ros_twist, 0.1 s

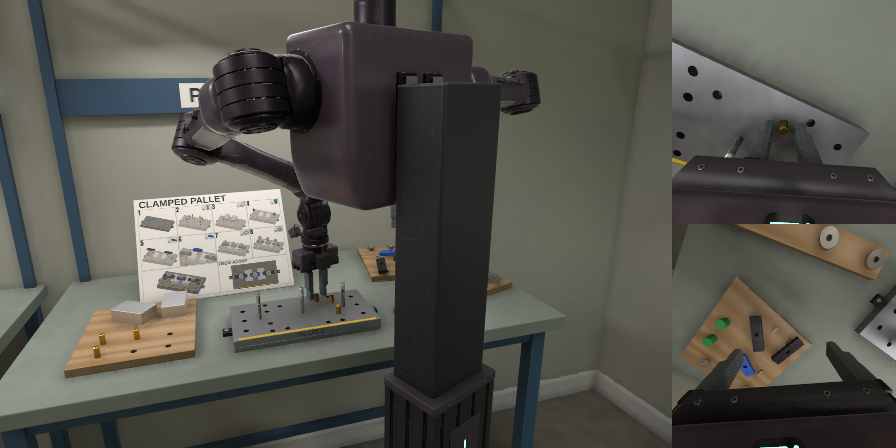R 333 -383 189, 0 0 -100, -28 96 0, 110. L 333 -61 52, 0 0 -100, -4 -100 0, 29. Base. Camera -537 547 525, 76 -59 -27, -62 -79 -2

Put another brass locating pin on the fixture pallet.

right_twist: {linear: {x: 0.000, y: 0.000, z: 0.000}, angular: {x: 0.00, y: 0.00, z: 0.00}}
right_gripper: {position: 0.110}
left_twist: {linear: {x: 0.022, y: 0.068, z: 0.115}, angular: {x: 0.00, y: 0.00, z: 0.00}}
left_gripper: {position: 0.029}
cmd_vel: {linear: {x: 0.000, y: 0.000}, angular: {z: 0.00}}
